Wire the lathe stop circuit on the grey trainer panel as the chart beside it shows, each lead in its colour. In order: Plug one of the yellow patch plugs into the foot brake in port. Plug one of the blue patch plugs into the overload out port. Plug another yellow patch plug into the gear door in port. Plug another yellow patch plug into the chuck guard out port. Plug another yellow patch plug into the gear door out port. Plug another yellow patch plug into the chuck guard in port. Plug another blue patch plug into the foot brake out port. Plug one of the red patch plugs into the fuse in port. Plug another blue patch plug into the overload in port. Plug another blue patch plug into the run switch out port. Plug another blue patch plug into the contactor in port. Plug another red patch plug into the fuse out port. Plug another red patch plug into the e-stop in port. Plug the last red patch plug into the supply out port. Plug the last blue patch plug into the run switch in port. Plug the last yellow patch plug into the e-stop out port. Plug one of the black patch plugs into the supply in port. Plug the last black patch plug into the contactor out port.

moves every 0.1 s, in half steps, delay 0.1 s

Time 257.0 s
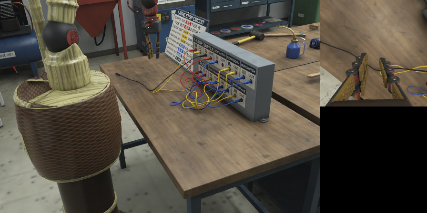C528 R483635653501600499596499472025e444492589

R400528558502448501500
R398530556502446501500
R398528556501446503500
R398528558501448503500
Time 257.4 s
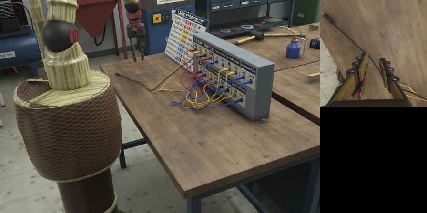C528 R461643666501600499599499512025e435497598

R400528558501448503500
R400528556502448501500
R405524554502450501500
R423520543501460503500
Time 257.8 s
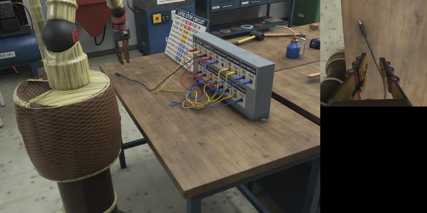C528 R439650679501600499587500550025e424504608

R447514529503472503500
R472504514504484501500
hold
hold
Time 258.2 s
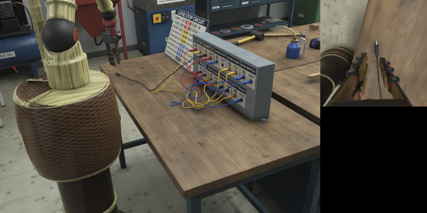C528 R427654686501600499573500568025e418508613

hold
hold
hold
R498496499
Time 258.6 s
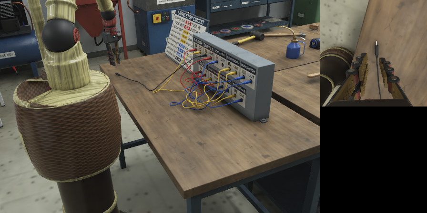C528 R427653686500600500573500568026e418508613

R498496499
hold
hold
R506514495
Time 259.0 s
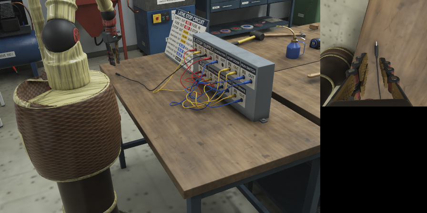C528 R427653687500600500573500568025e418508613

R511532493500502500500
R513552492500504500500
R512562495502504501500
R504558499
